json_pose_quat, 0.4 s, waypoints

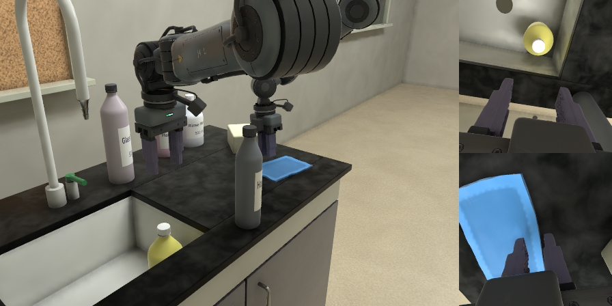R 350 -301 40, -14 2 -99, 97 -19 -14, 22. L 296 162 179, 0 0 -100, 0 -100 0, 55. Base. Camera -273 632 503, 59 -71 -39, -77 -64 0
{"right": {"position": [0.350, -0.301, 0.040], "rotation": [0.053, -0.770, -0.635, 0.046], "gripper": 0.022}, "left": {"position": [0.296, 0.162, 0.179], "rotation": [0.000, -1.000, 0.000, -0.001], "gripper": 0.055}, "base": [0.000, 0.000, 0.000]}

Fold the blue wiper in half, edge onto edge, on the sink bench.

{"right": {"position": [0.351, -0.302, 0.014], "rotation": [0.053, -0.766, -0.639, 0.046], "gripper": 0.013}, "left": {"rotation": [0.000, -1.000, 0.000, 0.000]}, "base": [0.000, 0.001, 0.000]}
